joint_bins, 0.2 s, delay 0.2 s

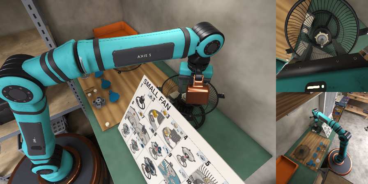R joints 20 15 75 0 90 115, 767 -261 170, 1 0 -100, 70 -72 0, 67. Base. Camera 385 -523 637, 31 59 -74, 86 -51 -5

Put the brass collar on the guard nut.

119 118 143 128 123 112 83 128 128 128
